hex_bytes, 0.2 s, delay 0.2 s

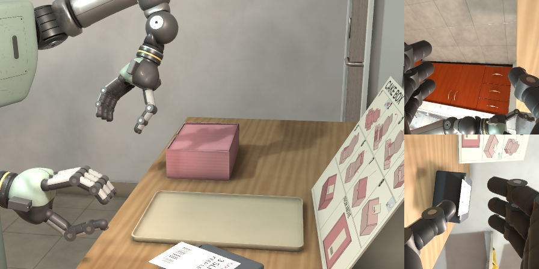R -172 390 840, 98 18 -11, 19 -98 8, 34, tips 0 -26 145, 23 25 147, 0 25 147, -23 25 147. L -190 358 1255, -40 85 -33, 84 20 -50, 79, tips 0 49 145, 23 -48 146, 0 -48 147, -23 -47 147. Base. Camera 508, 0 30 95, 100 2 0

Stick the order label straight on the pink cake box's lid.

75B8A296B83E73790AB9A8008008008008008008008008008008008008038058008008008005DC800800800800800800800800800800800800800800800
